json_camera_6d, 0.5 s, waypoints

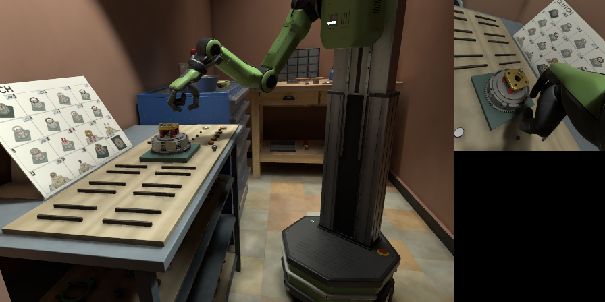R -138 -129 940, 4 95 31, -90 17 -41, 11, tips 17 29 106, 18 65 108, 6 43 74, -10 40 66. Base. Camera 1121, -5 -95 -31
{"arm": {"position": [-0.138, -0.129, 0.940], "rotation": [0.438, 0.258, -0.861, -0.898, 0.171, -0.406], "gripper": 0.011, "thumb": [0.017, 0.029, 0.106], "index": [0.018, 0.065, 0.108], "middle": [0.006, 0.043, 0.074], "ring": [-0.010, 0.040, 0.066]}, "base": [0.000, 0.000, 0.000]}

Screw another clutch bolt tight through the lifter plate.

{"arm": {"position": [-0.054, -0.095, 1.045], "rotation": [0.356, 0.277, -0.892, -0.933, 0.156, -0.324], "gripper": 0.011, "thumb": [0.017, 0.028, 0.106], "index": [0.018, 0.065, 0.108], "middle": [0.006, 0.043, 0.074], "ring": [-0.010, 0.040, 0.065]}, "base": [0.000, 0.000, 0.000]}
